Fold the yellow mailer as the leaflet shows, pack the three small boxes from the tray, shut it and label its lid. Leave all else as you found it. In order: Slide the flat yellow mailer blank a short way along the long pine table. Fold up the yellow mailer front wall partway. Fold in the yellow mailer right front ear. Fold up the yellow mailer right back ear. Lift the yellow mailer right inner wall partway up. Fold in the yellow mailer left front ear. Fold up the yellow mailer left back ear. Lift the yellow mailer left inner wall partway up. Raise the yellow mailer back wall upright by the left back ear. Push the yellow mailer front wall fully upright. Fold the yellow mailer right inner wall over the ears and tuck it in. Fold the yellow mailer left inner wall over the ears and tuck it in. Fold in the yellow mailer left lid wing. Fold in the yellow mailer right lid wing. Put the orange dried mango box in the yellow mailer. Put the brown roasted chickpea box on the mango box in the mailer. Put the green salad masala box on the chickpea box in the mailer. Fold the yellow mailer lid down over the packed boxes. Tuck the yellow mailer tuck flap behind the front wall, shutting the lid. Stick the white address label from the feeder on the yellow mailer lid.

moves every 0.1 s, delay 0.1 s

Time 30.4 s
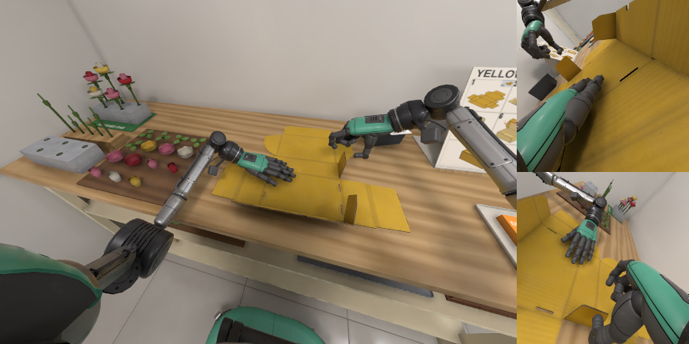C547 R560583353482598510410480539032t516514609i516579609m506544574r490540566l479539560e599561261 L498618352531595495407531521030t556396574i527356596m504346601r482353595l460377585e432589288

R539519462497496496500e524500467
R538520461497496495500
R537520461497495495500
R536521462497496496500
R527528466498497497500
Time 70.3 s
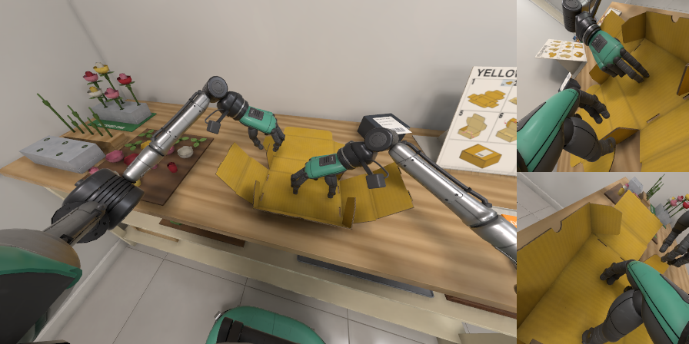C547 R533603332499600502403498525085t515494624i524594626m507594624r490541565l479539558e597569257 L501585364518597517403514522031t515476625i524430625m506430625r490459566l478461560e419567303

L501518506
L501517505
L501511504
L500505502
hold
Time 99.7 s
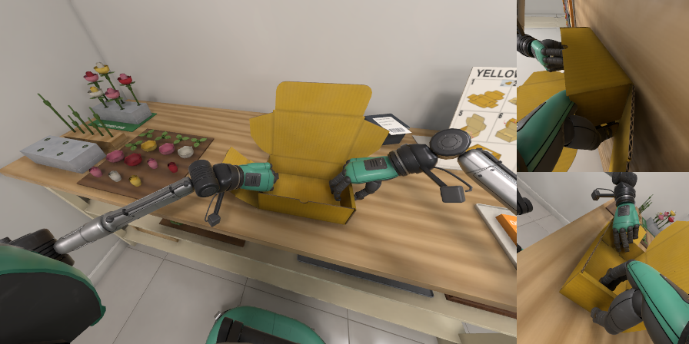C547 R552596323490599506403489521023t515526624i524565625m506565625r491541556l478540555e609566242 L498600343517564575402500522000t516460625i526449626m502447624r489457556l478458551e393576276

R499511501t500506500i500494500m500494500 L499506503t502476490m500509496
R499508502t500506500i500494500 L499504503t502478491i497512495m500508496
R499505502i500494500m500494500 L499502502i497511495
R499502503t500505500i500493500m500494500 L500501503t502479492i497511496
R499502506497500500500t500500499i500494499m500494499r500500504 L500501507
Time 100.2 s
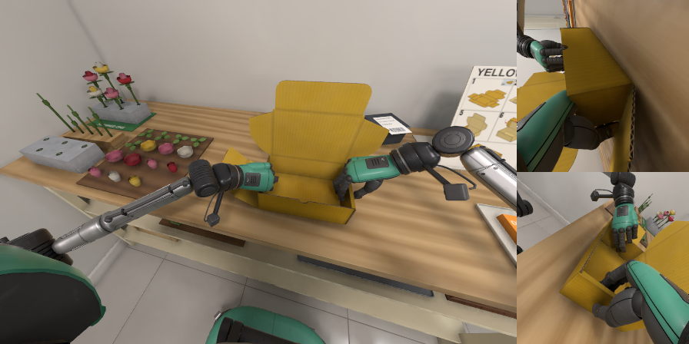C547 R552595322489599505403489521008t515534625i524557626m506556626r490540562l478539560e609565242 L498600342517564575402500522000t516460625i525447626m507447625r489457556l478458551e393575275

R499503510498501500500t500508497i499496498m500497498r500500502l501500499 L499502512t501480492m499507496
R499503513t501516495i498495497m499495496r500501499l501500497 L499502515t501480492i496511496
R499503513t501522493i498494497m499494496r500500497 L499502516501501500500i496510496
R499503513499501500500t501520493r500500497e495498511 L499502516
R499503513t501520493i498493497m499493496r500500497l501501497 L499502515502502500500
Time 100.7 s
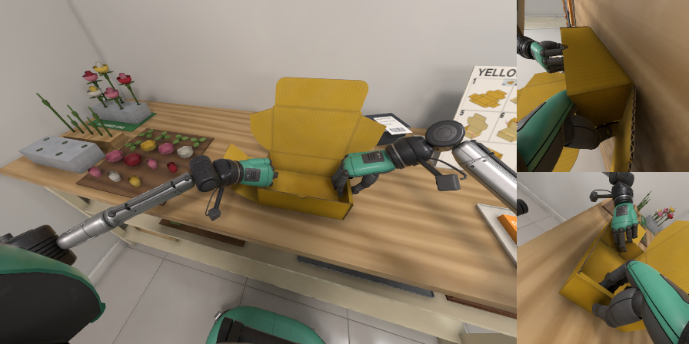C547 R551594326490599503403489522005t516534625i524554625m506554625r490541563l479539558e607566246 L498599347518563576403500523000t516460625i524447626m507446625r489457556l478458551e394575277

R499502513t501519493i498492497r500501497 L500502514
R499502512l501501498 L500502514501501499500
R500502508500501500500r500501497l500500498 L500502509
hold
Rr500501497l500500498
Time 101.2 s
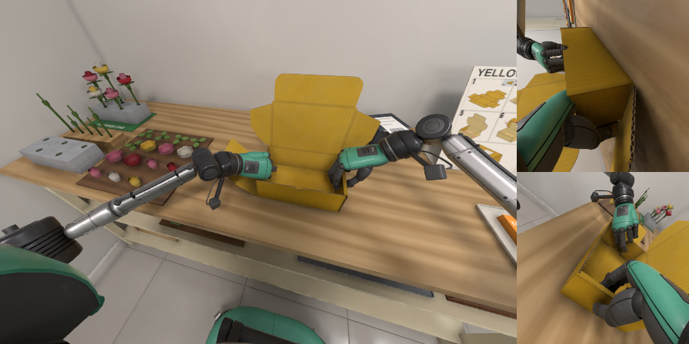C547 R551595332490599503403489524004t515535624i524555625m506555625r490542559l479540554e605565250 L497600353519563575403500525000t516460625i523447626m507446625r489457556l478458551e395574280

hold
Rt501514496i499493498m500494498 Lt501485495i499508497m499506498
R500501500t500505499i499498499m500498499r500500501 Lt500495498i500503499m500502499
Rt500499500i500501500m500501500l500500501 L500501501t500501500i500499500m500499500
R500500500t500499500m500501500 L500500501t500501500
Rt500498500i500502500m500502500 Lt500501500i499498500m500498500
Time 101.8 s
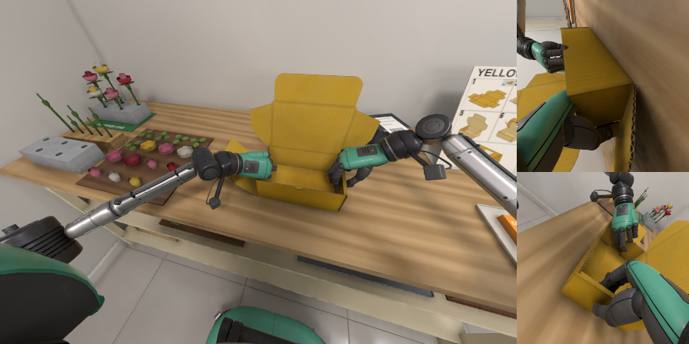C547 R551595332490599503403489524007t515534625i524556626m506556625r490542557l478540553e605565250 L497599353519562576403500525001t516461625i524446626m507445625r489457556l478458551e395574280

R500499500t500498500i500503500m500502500 L500500500t500502500i499497500m500497500
Rt500495500i500508500m500507500r500499501l500500501 L500500500501500500500t499506500i499493500m500494500r500501501l500501501
Rt500492500i500510500m500510500r500498503l500500503 Lt499510499i500488500m500489500l500500503
Rt500495500r500499503 Lt499514499i500486499m500485500r500502506l500501503
Rl501500503 Lt500512499i501488499m500487500r500501504l501502506
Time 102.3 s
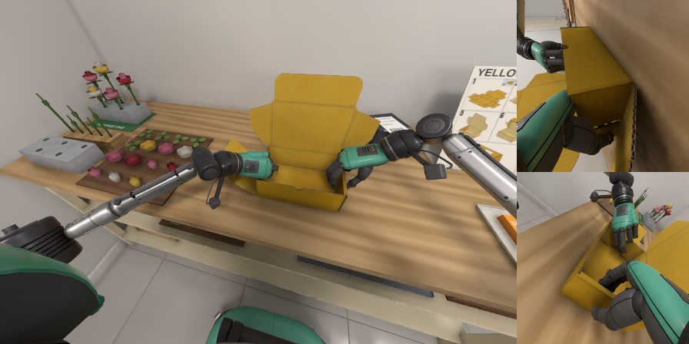C547 R551594332490599503403489524022t515527625i524565626m506564625r490541559l478540555e605565250 L497599353519562576403500525017t515469625i523437626m507437625r490458557l478459553e395574280

Rr500500502l500500503 Lm500493500r500500505
Rr500500502l500500502 L500500499t500504500r500501505l501500503
R500500499r500500502l500500502 L500500498i500499500r500501505l501500502
Rr500500502 L500500498
Rr500500502l501500501
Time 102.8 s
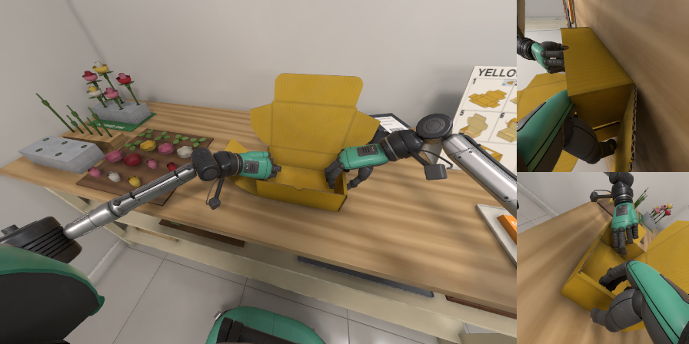C547 R551594332490599503403489524026t515526625i524567626m506567626r490541563l478540558e605565250 L497599353519562576403500525037t515479624i524428625m507427625r490460565l479460558e395574280

Rr500500502l501500501 Ll500500501
Rr500500502
R500497499500501498500r500500503 L500499500
R499488497500502493500 L500497500
R498473495502503492500r500499502 L499487498498500500500
R497456492506504497500r500499500 L495471494493500498500
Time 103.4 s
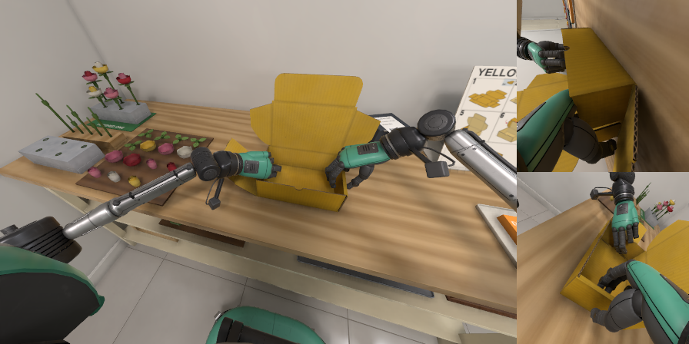C547 R551591331496600503403495526026t515526625i524567626m506567626r490541566l479539559e605564250 L497598352519562576403500525037t515479624i524428625m507427625r490460566l478461560e395573280

R489455491509504499500 L492459492488501497500
R473473495510503495500 L491456491486501497500
R461495501510502490500 L490461493484501499500
R460511506509501488500 L488472497482502500500
R471523508508500489500 L487482500481502502500
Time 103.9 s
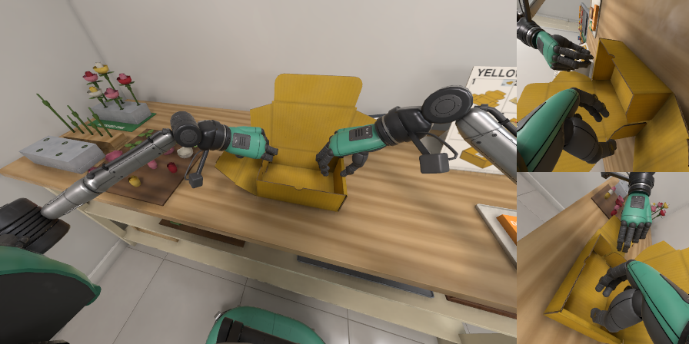C547 R540578330507598519405500531026t515526625i524567626m506567626r490540566l479539559e607560252 L493580348522577560404509525037t515479624i524428625m507427625r490460566l478461560e392565285

R486536508505499491500e492507506 L487487502481502503500
R496543507503498493500 L488488502481503503500
R501542505502498495500 L488488502481503502500
R500534503 L487489502481502503500
R500524501 L486489502481502503500
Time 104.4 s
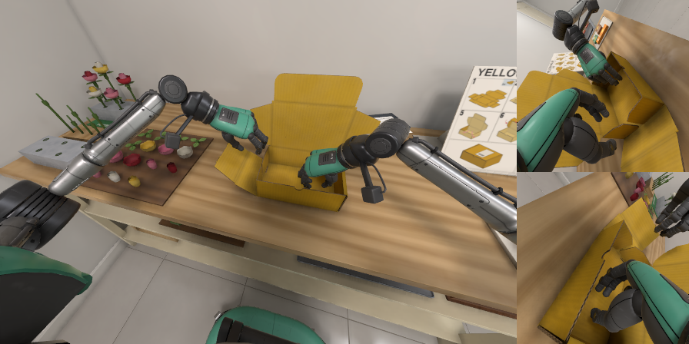C547 R535597333519595526405512529026t515526625i524568626m506567626r490540566l479539559e602564255 L487574348521593530404514526037t515479624i524428625m507427625r490460566l478461560e395561291

R500516500 L485490502481502503500
R500513499 L483491503480503502500
R501513499 L475495506483502501500
R502513499 L463501510488502499500
R503512499498500498500i501505502 L452507513492501497500
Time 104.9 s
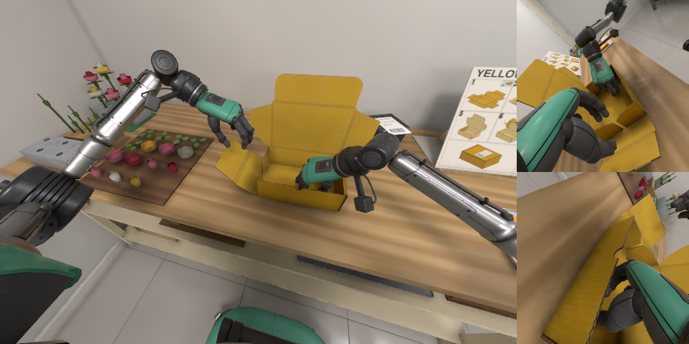C547 R534601334518594528405510529024t515526625i523563624m506567626r490540566l479539559e602567254 L476570349519598499405519525037t515479624i524428625m507427625r490460566l478461560e401558298

R504512499 L447511515495500495500
Ri502507503 L456510513498500496500
Ri503509503 L477506507
Ri503510503
Ri503511503
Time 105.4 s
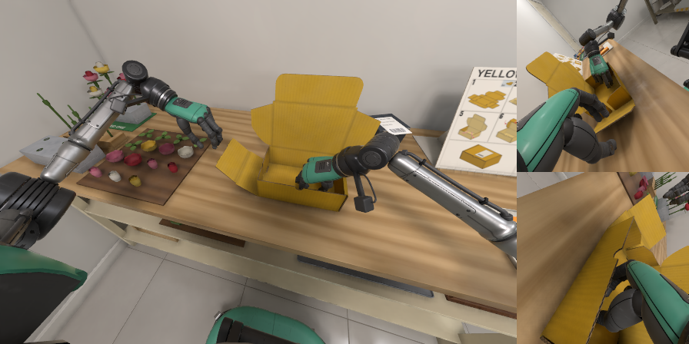C547 R534601334518594527405510529024t515526625i523563624m506567626r490540566l479539559e602567254 L457573353525596493407526525037t515479624i524428625m507427625r490460566l478461560e396558294

Ri503511503
Ri503511503
Ri503512503
Ri503513503 L502500503
Ri504513503 L502500504
Ri504514503
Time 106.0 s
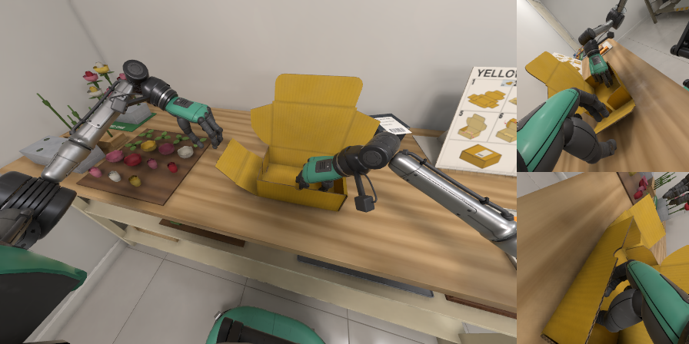C547 R534601334518594528405510529024t515526625i523564625m506567626r490540566l479539559e602567254 L457573354525597493407526525037t515479624i524428625m507427625r490460566l478461560e396558294

hold
Ri504515503
L500503501500500499500
Ri504516503 L498521503498500495500
L498540505497500489500e499515491
Ri504516502 L508543502496500487500
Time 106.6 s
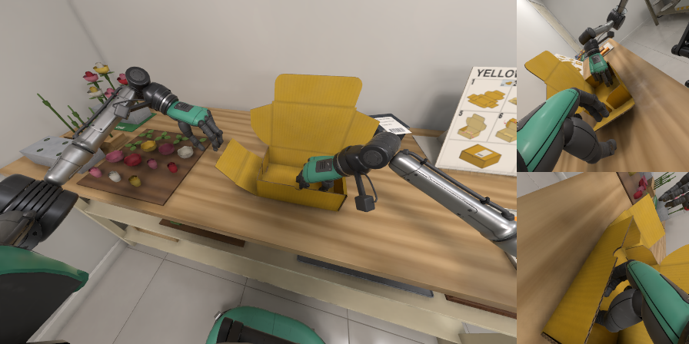C547 R534601335518594528405510529025t515526625i524565625m506567626r490540566l479539559e602567254 L457578355529595492408530524037t515479624i524428625m507427625r490460566l478461560e396559294

Ri504517502 L520531498497500488500
L533519494497500489500
Ri504519503 L539511492497500489500i500494501
L537504492497500487500i500494501
L533500493496500484500i500496501m500500501
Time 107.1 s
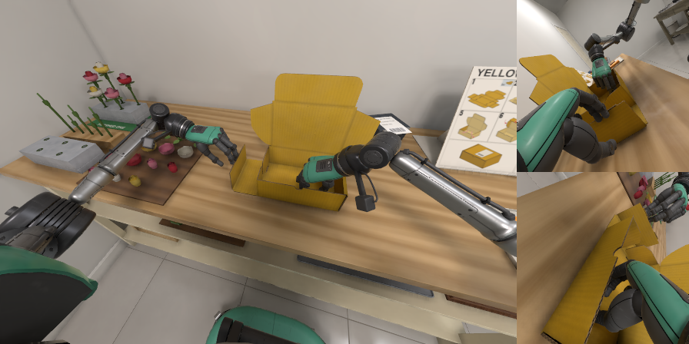C547 R535601335518594528405510529025t515526625i524566625m506567626r490540566l479539559e602567254 L470589352549586487417551522036t515479624i524428625m507428624r490460566l478461560e399568291

Ri504519502 L533497493496500484500
L535496493496500486500
L536495492497500489500e513512499
L535494493498500492500
Ri504519503 L530495494499500498500i500502500
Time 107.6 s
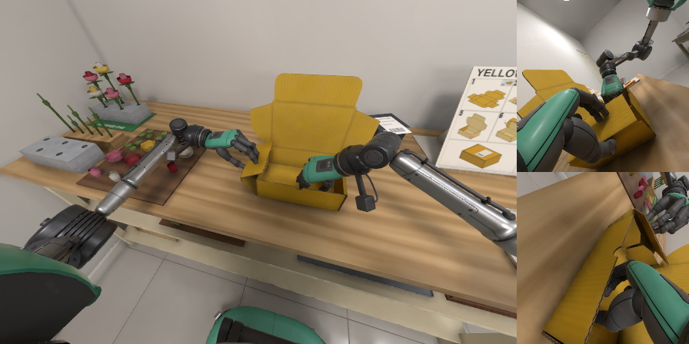C547 R535601335518594527405510529025t515526625i524566625m506567626r490540566l479539559e602567254 L487586347568571482431571518038t515479624i524425626m507428625r490460566l478461560e406577289

L525498495501500504500
Ri504520503 L519501497503500511500t500499500i500502499
Ri504520502 L513504498504500515500m499501499
Ri504521502 L508507500504500518500t500499500
L507510501504499518500m499502499
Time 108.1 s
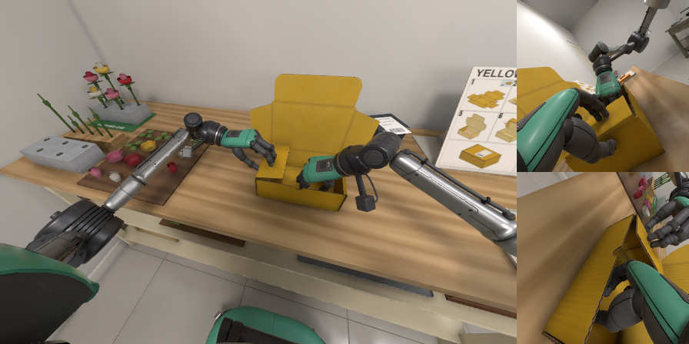C547 R535601335518594528405510529025t515526625i524566625m506567626r490540566l479539559e602567254 L497586345557581485422559521038t515479624i524427625m506426625r490460566l478461560e409576292

L505513502504499518500t500499500
L504516501504500517500i500499500m500500501
Ri504521502 L502513502503500511500t500494499i500502500m500502500r500500499l501500499
Lt500493499i500503500r500500497l501500498
Ri504522502 L500502502i500504500m500503499l501500497
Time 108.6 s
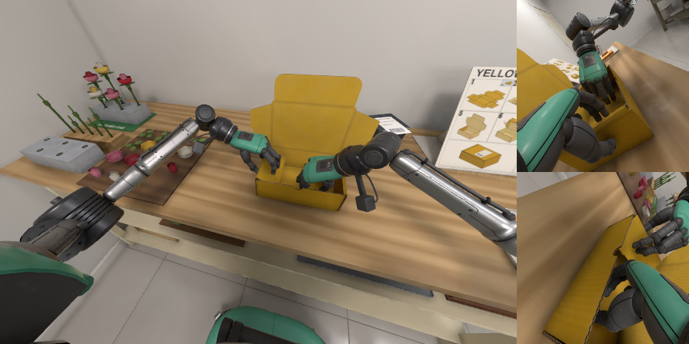C547 R535601335518594528405510529025t515526625i523566625m506567626r490540566l479539559e602567254 L498592344535593491410536523035t515477624i524427625m506427625r490460566l479461559e409571296

Lt500494499m500503499r500500497
Lr500500497l500500498
Ri504522501 Lr500500497l500500498
Lr500500497l500500498
Ri505523501 Lt501494499i499503499r500499498l500499498
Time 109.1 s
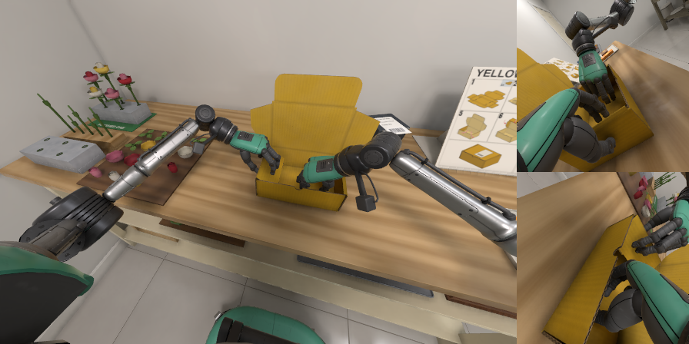C547 R535601334518594527405510529026t515526625i523567625m506567626r490540566l479539559e602567254 L498592344535593491410536523033t515476624i524428625m506428624r490460561l479460555e409571296

L501502501499500499500l500499499
L501502501499500498500r500499501l500500501
L500503501i500503500
L500503502
L499504502
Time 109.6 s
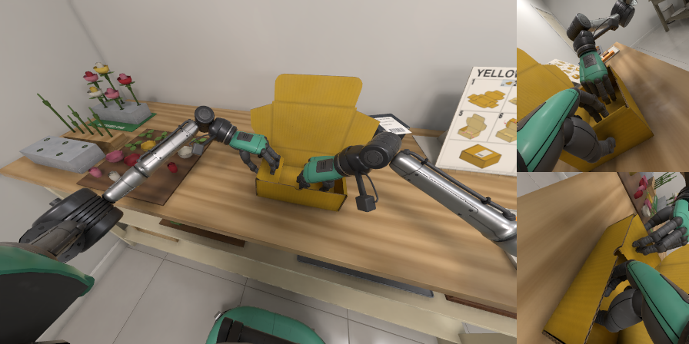C547 R535601335518594527405510529026t515526625i524567624m506567626r490540566l479539559e602567254 L498593344536593490410538523032t515476624i523429625m506429624r490459561l478460555e409572295

Lm500502500
Ri505522503 L499504501
L499504502
L499504502499500499500
Ri504522502 L499504502i500504499m500503500
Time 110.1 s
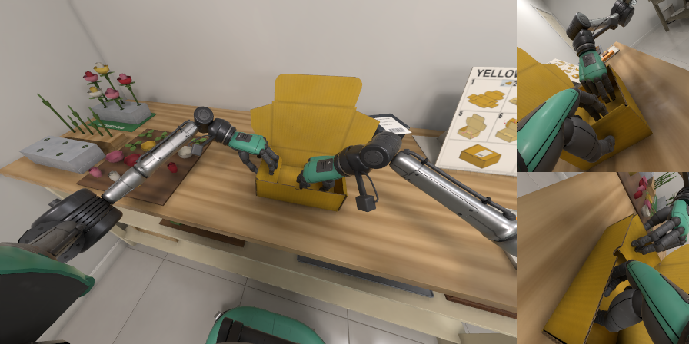C547 R535601335518594528405510529026t515526625i524567625m506567626r490540566l479539559e602567254 L497593345536593490410538523029t515474623i524429625m506429625r490459561l478460555e408572295

L499505502
L499505502
L499505501t500495499i499504499m500503499l501500500
Lt500494499i499504499m500503499
L500504502t501494499i499505499m500504499r500500499l501500499
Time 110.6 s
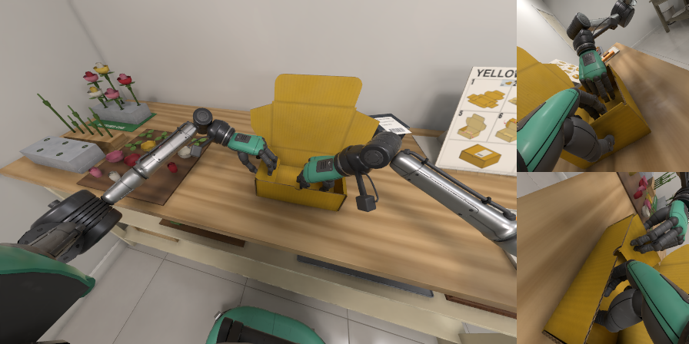C547 R535601335518594528405510529026t515526625i524567626m506567626r490540566l479539559e602567254 L497594345537592490411539523026t515472623i523431625m506431625r490459561l478460555e408572295

Lt501493499e498498501
L500503502500501499500t501493499i500505499m500504499l500499499
Lt501492499i500505499m500504499r500499499l500499499
Ri505523502 Li500505499m500505499r500499499
Ri505523501 L501502501499500500500i499505499
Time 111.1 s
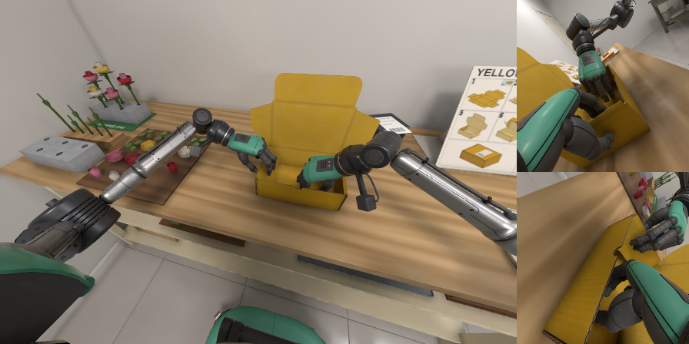C547 R535601334518594527405510529026t515526625i523567626m506567626r490540566l479539559e602567254 L496594345538592490411539524021t515469623i523434624m506434624r490459560l478459554e408571295

Lt501491498i499506499m500505499r500500499
Lt501490497i499506499m500505498l500500499
Lt501488497i500506499m500505498r500500499
Ri505523502 L501505501500500502500t501487497i500507499m500506498r500499499
L501509501501500504500t501486496i500507498r500499498l500500499
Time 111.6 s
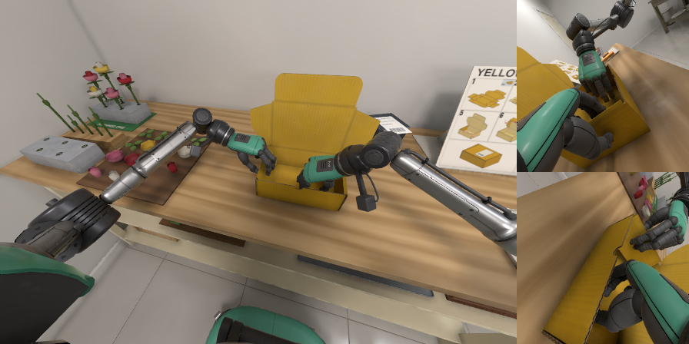C547 R535601334518594527405510529026t515526625i524567625m506567626r490540566l479539559e602567254 L496594345537592490411539523017t515468623i523436625m506436624r490458559l478459553e408571295

L501512501502500508500t501485496i499508498m500507498
L501516501502500511500t501485495i499508497m500507497l500499499
Ri505523502 L501519501502500514500t501485495
L501522501502500516500t502484495i499507498r499500499l500499499
L501522502501499513500
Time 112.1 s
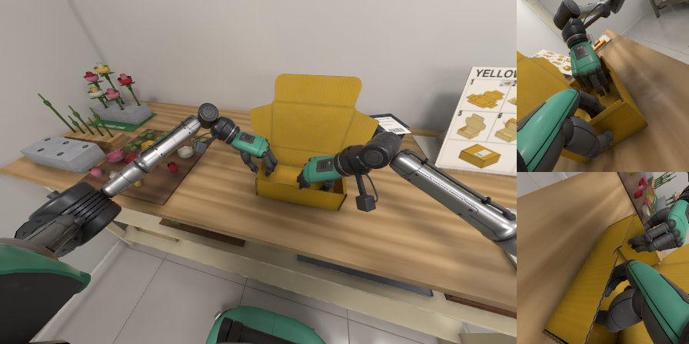C546 R535601335519594528405510529026t515526625i524568625m506567626r490540566l479539559e602567254 L496595346522597496406523525012t516465623i524438624m506438623r490457556l478458552e408569298

hold
L500521501498500503500
hold
hold
Lm499503499
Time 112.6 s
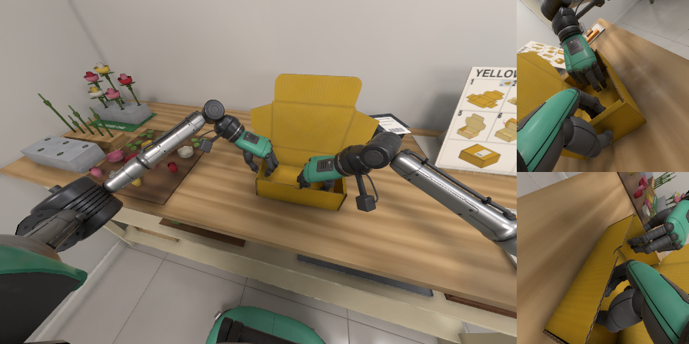C546 R535601335519594528405510529026t515526625i523568625m506567626r490540566l479539559e602567254 L496595346515599499404514525010t517465623i523440624m506440622r489457554l478458551e409567300

Lt502477490i498509497m499508497
Ri506522502 Lt502476490r500501502
Lt502474489i498511497m500510497l501501501
Lt502473488i499511496
Lm499510496r500501502
Lt503472487i499511496
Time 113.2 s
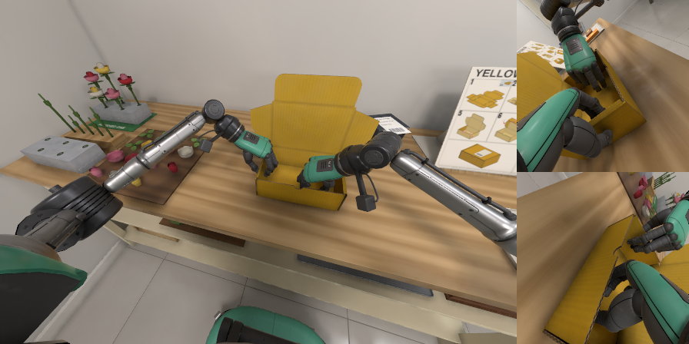C546 R535601335518594528405510529026t515526625i524568626m506567626r490540566l479539559e602567254 L496595346515599499404514526007t517464622i523441624m506441623r489457555l478459551e410567300

Ri506522501 Lt503471486m499510495
Lt503470485i498511495
L500521501
Ri506521501 Lt503469484i497512495m500511494
Lt503468483
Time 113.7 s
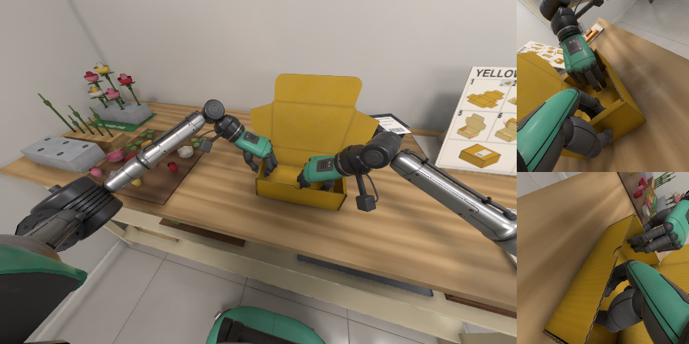C546 R535601335519594528405510529026t515526625i524568626m506567626r490540566l479539559e602567254 L496595346514599500404514526006t517463622i523442623m506442623r489457555l478459552e409567300

L500521501496499502500t504467483i498513495m499512494r500500501l500499499
L500521501496499504500
L500521501496499505500
L500520501497499505500
L499520501497499505500
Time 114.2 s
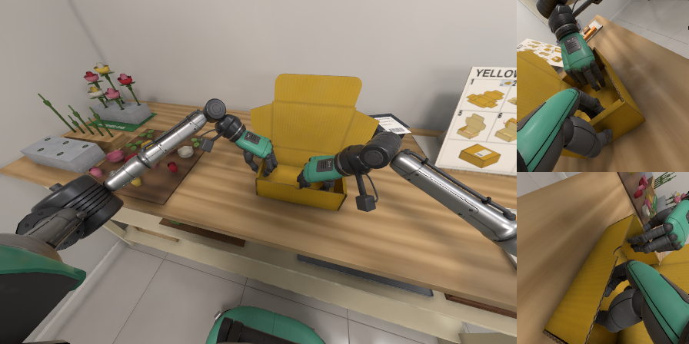C546 R535601335519594528405510530026t515526625i524568625m506567626r490540566l479539559e602567254 L496596346511599500404511526004t517463622i523444623m506443622r490456555l477458551e410566300

hold
hold
L500521501
Ri505520502 Lt502474487i498508496m500507496
L499522501t502480491i498505497m500504497
L499523501t501483493i499503498m500502498r500500501
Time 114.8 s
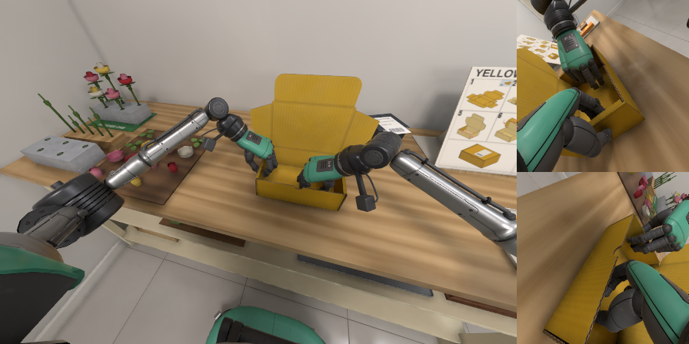C546 R535601335519594528405510530026t515526625i524568625m506567626r490540566l479539559e602567254 L496596346508600502404507526003t517462622i523444623m506444622r490456555l477458551e410566301

Lt501486495i500502499m500501499
Lt500488496i500501500
Lt500489497i500501500m500500501
Ri505519502 Lt500490497i499500500
Lt500491497m500499500
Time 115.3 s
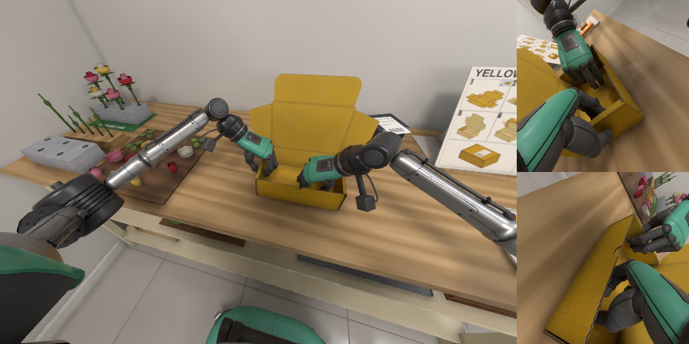C546 R535601335519594528405510530026t515526625i524568625m506567626r490540566l479539559e602567254 L496596346508600502404507526006t516463622i523443623m506443622r490456555l477458551e410566301

Lt500494498i500500501
Lt500499500i501500500m500500499r500500501
L498522501495500500500t500501500i501499500m500499500r500500501
Li500498500r500500501
Ri505518502 Lt500500499i500497500m500497500r500500501
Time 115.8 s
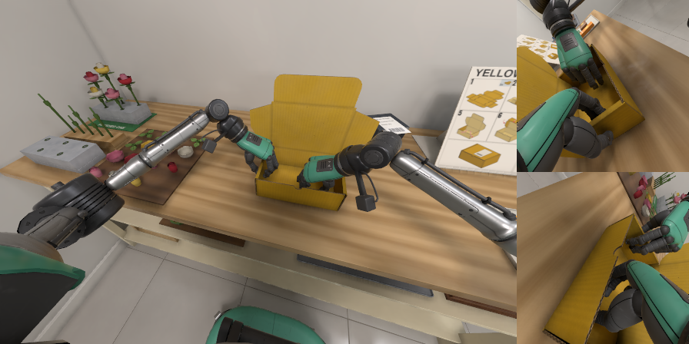C547 R535601335518594528405510529026t515526625i524568625m506567626r490540566l479539559e602567254 L496597346508600502404508526009t516466623i523443623m506442622r490456554l477458551e410566300

L497521502495499501500t500500499i500497500m500497500
Lt500501499m500497500
Li500499500
Lt501499500
Ri505517502 L495516502496499503500t500506501i500493501m500493502r500501507l501501503
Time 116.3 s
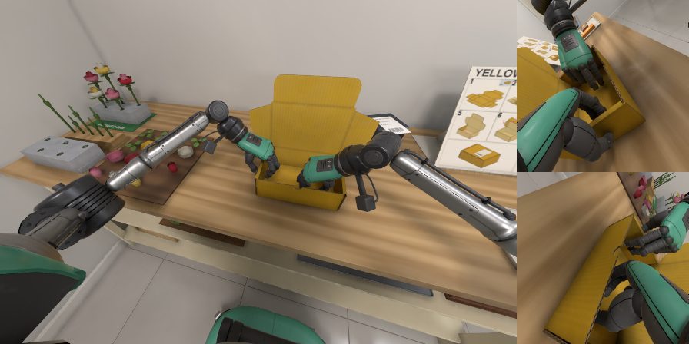C546 R535601335518594528405510529026t515526625i524568625m506567626r490540566l479539559e602567254 L497597346510600501404509526016t516469622i523439623m506438622r490457553l477458551e410567300

L495507502497499506500t500515502i501486502m500486503
L496494501498499507500t499522501i501480501m500481502r500502513l501502506
L498480499500498504500t499521501i500479501m500480501l500501503
L499464497502498499500t499515500i500483500m500484500r500502509l501502503
L498455494504497496500r500500503l501501503e488485500
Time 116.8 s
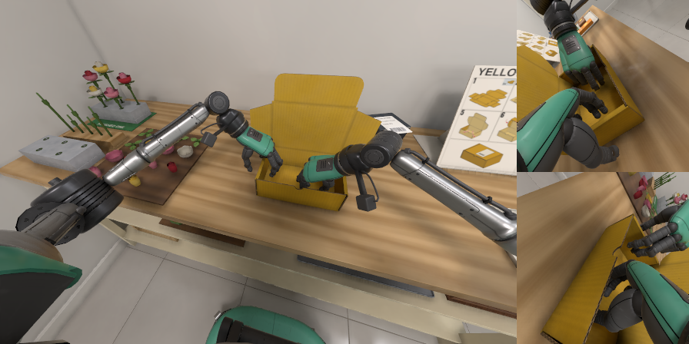C547 R535600334518594527405510529025t515526625i524566625m506567626r490540566l479539559e602567253 L495591344503600502403503524060t515491624i524416625m506416625r490459566l478460556e410564300

L494462498501495493500r500501500l501501503
Ri504520503 L487479508495492490500r500500498
Ri504520502 L480496516490490489500l500500501
L477501520488489488500l500500501
L477502520487489488500
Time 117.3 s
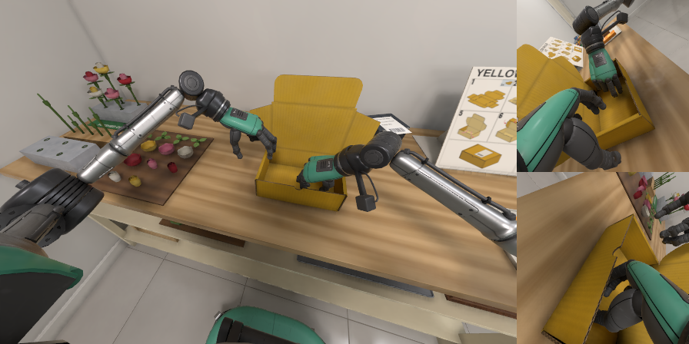C547 R535601335518594528405510529025t515526625i524566626m506567626r490540566l479539559e602567254 L490578347518598499402518511072t515497624i524410625m506410625r490460566l479461559e403561298

L477502520487488488500
Ri504521502 L477502519488488489500
L477501519488489489500
L479501519488489489500
Ri504521501 L481502519488488489500
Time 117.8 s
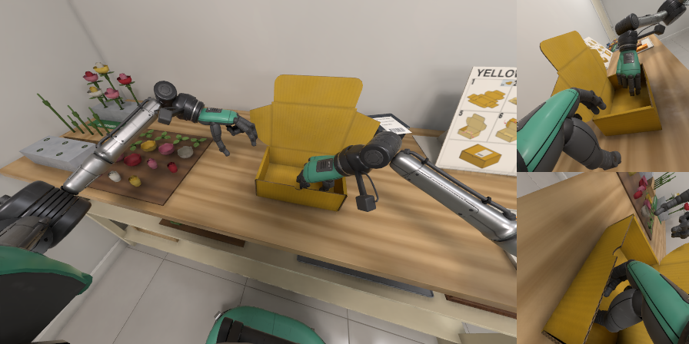C547 R535601335518594528405510529026t515526625i524566626m506567626r490540566l479539559e602567254 L479577355540590484409538485072t515497624i524410625m506410625r490460566l479461560e399563293

L484502520488488490500
Ri504522501 L489501521487487491500
L496500522486487493500
L503500523486486495500
L508499524486486496500e507498507
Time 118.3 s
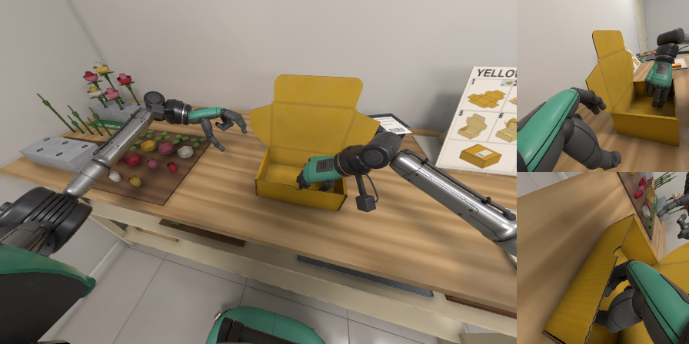C547 R535601334518594527405510529026t515526625i524567625m506567626r490540566l479539559e602567254 L474576365558578476422545456072t515497624i524410625m506410625r490460566l479461560e399566292

L511499524486486497500e507497508
L513499524486486497500e509497509
L514500524486486497500
L514498525486486497500
L514499524486486498500
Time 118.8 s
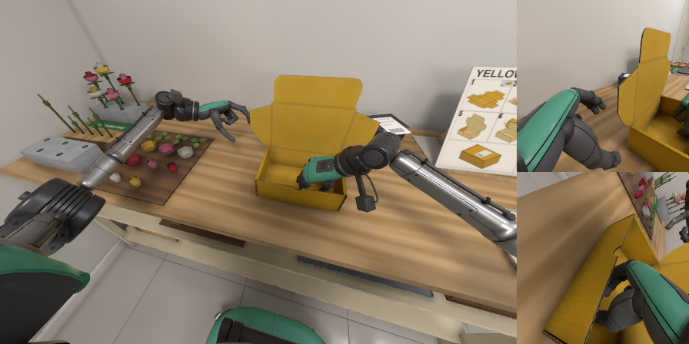C547 R535601335518594527405510529026t515526625i524567625m506567626r490540566l479539559e602567254 L480575376569567473439534429072t515497624i524410625m506410625r490460566l479461560e403565296

L513499524486486498500
L514499523486486497500
L518501519487486496500
Ri504521503 L528505509488487493500
L529507495492491493500
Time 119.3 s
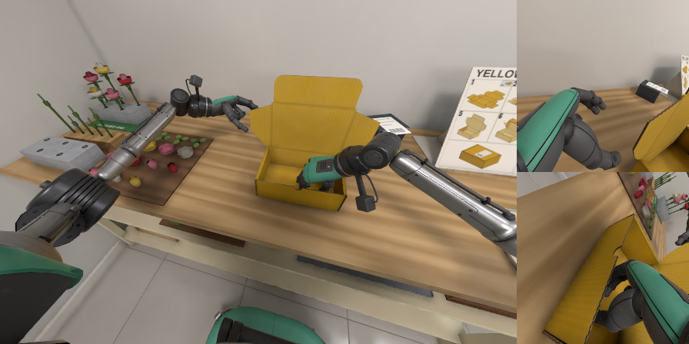C547 R535601335518594527405510529026t515526625i524567625m506567626r490540566l479539559e602567254 L489574386579557475460516410072t515497624i524410625m506410625r490460566l479461560e409563301

L516507481496495495500
L503504473e474504482
L499503469e472499481
L505501470499498500500t501502500
L513495474499493499500t502505500
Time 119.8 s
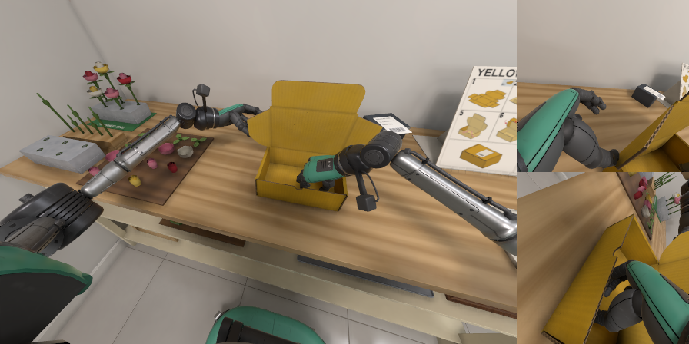C547 R535601334518594527405510529025t515526625i523566626m506567626r490540566l479539559e602567253 L495575375584550478467514407068t513492624i524410625m506410625r490460566l479461560e402566294

L519492480499488498500t504507500
Ri504523501 L522493489499485498500t505507500
L525495497499484497500t506506500
Ri504523501 L526497507500483497500
L525499513500483497500t505502500
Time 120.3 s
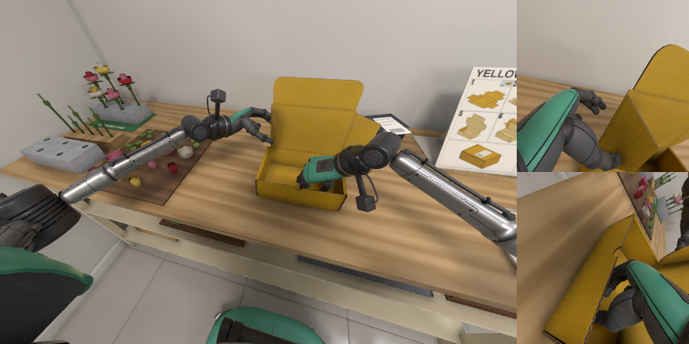C547 R535601335518594527405510529026t515526625i523567625m506567626r490540566l479539559e602567254 L505572368588548497489513401075t514499624i524410625m506410625r490460566l479461560e395563291

L508499506500494499500
Ri505523502 L489498494500507501500t504499501
L474496494500514503500t502497501e474470497
L471494502500515503500e483479497
L468492510500515502500t500496500
